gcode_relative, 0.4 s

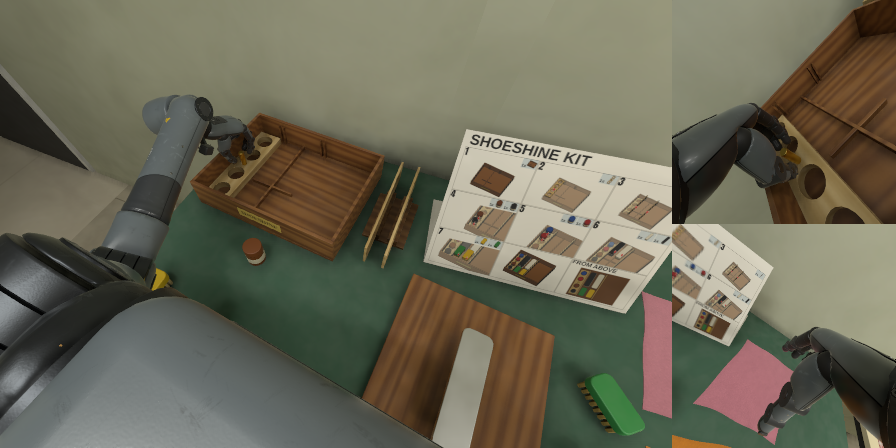R 461 -520 248, 0 0 -100, 100 0 0, 96, tips 17 -13 122, 29 106 123, 6 107 125, -18 107 121. L 540 553 69, 10 2 -100, -98 18 -9, 29, tips 17 -24 124, 26 -70 125, 6 -70 125, -13 -40 66. Base. Head 29 56. Camera 113 34 662, 49 27 -83, 48 -88 0

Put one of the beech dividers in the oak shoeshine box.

T2 G91 G1 X-0.3 Y-1.2 Z30.2 A0.0 B0.0 C0.0 S29.3
